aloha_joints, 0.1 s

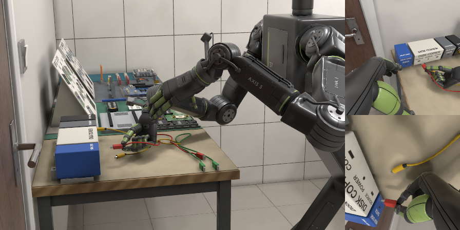R joints 29 4 -26 88 36 -68 160, 587 35 58, 64 76 -7, -9 -2 -100, 0, tips 16 39 125, 17 56 125, 7 45 62, -10 43 56, -22 42 50. L joints 37 56 -22 122 68 -71 58, 466 189 202, 1 -58 -82, -100 -2 0, 96, tips 15 12 123, 21 -106 124, 4 -106 125, -13 -107 122, -28 -104 102. Torso joints 439. Base. Camera 688 1448 515, -17 -95 -25, -98 18 -2
[0.638, 0.979, -0.376, 2.135, 1.193, -1.245, 1.007, 1.00, 0.015, 0.012, 0.123, 0.021, -0.106, 0.124, 0.004, -0.106, 0.125, -0.013, -0.107, 0.122, -0.028, -0.104, 0.102, 0.514, 0.064, -0.456, 1.543, 0.634, -1.180, 2.800, 0.00, 0.016, 0.039, 0.125, 0.017, 0.056, 0.125, 0.007, 0.045, 0.062, -0.010, 0.043, 0.056, -0.022, 0.042, 0.050, 0.439, 0.000, 0.000, 0.000]

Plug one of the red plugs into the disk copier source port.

[0.638, 0.978, -0.376, 2.135, 1.193, -1.245, 1.007, 1.00, 0.015, 0.012, 0.123, 0.021, -0.106, 0.124, 0.004, -0.106, 0.125, -0.013, -0.107, 0.122, -0.028, -0.104, 0.102, 0.549, 0.043, -0.444, 1.450, 0.643, -1.146, 2.776, 0.00, 0.016, 0.048, 0.121, 0.018, 0.046, 0.122, 0.007, 0.045, 0.063, -0.010, 0.044, 0.056, -0.022, 0.042, 0.050, 0.440, 0.000, 0.000, 0.000]
